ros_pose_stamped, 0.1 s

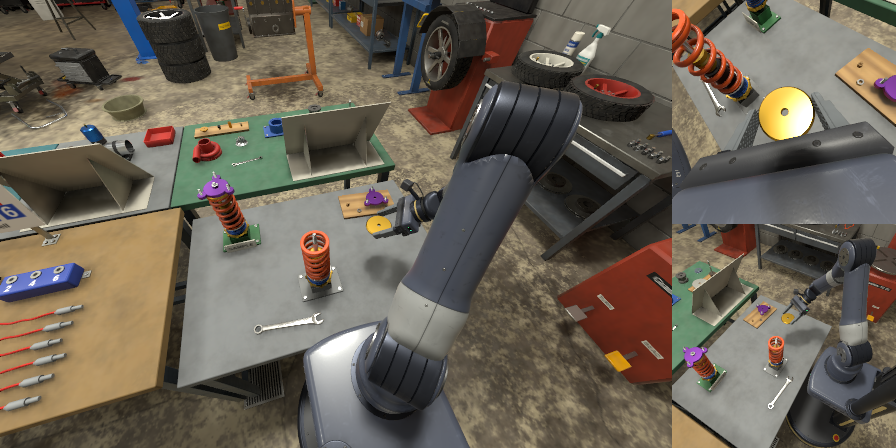R 431 -123 204, 37 64 -67, 87 -50 0, 77. Base. Head -16 52. Camera 14 132 802, 60 -17 -79, -27 -96 0
pose: {position: {x: 0.4315, y: -0.1235, z: 0.2044}, orientation: {x: -0.792, y: -0.457, z: -0.352, w: 0.202}}
gripper: {position: 0.0769}
base: {forward: 0.0000, left: 0.0000, turn_left: 0.000}
head: {pan: -0.272, tilt: 0.902}

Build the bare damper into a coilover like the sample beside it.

pose: {position: {x: 0.4255, y: -0.0949, z: 0.2489}, orientation: {x: -0.791, y: -0.456, z: -0.354, w: 0.205}}
gripper: {position: 0.0690}
